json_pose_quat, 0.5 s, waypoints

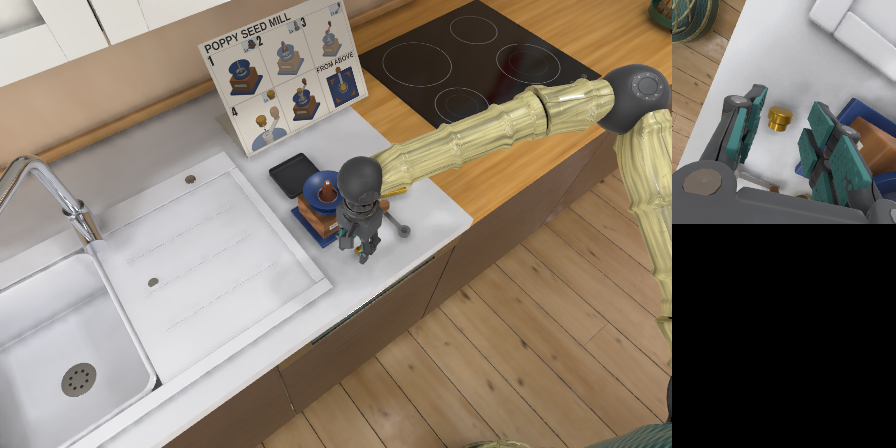R 737 -154 61, -1 -1 -100, 100 0 -1, 44. Camera 469 263 908, 34 -43 -84, -78 -62 0
{"arm": {"position": [0.737, -0.154, 0.061], "rotation": [0.001, 0.708, 0.707, -0.008], "gripper": 0.044}}

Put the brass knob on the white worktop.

{"arm": {"position": [0.736, -0.152, 0.027], "rotation": [0.029, 0.706, 0.706, -0.036], "gripper": 0.041}}
